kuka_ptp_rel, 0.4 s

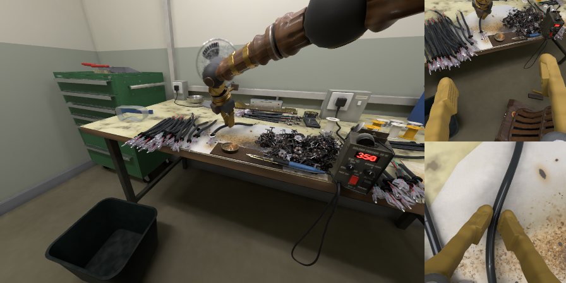R joints 91 19 60 46 79 69 117, 671 -327 803, 23 -45 -86, -97 -18 -17, 9. L joints 159 50 20 123 13 -27 116, 430 142 1073, 28 -83 -49, -80 -48 35, 100. Torso joints 331. Camera 172 -36 1004, 82 -35 -45, -39 -92 1

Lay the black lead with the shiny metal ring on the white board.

R: PTP_REL {A1 -1.38, A2 -0.74, A3 -0.11, A4 -1.75, A5 -0.04, A6 -0.97, A7 -0.25}
R: GRIP(0.5)
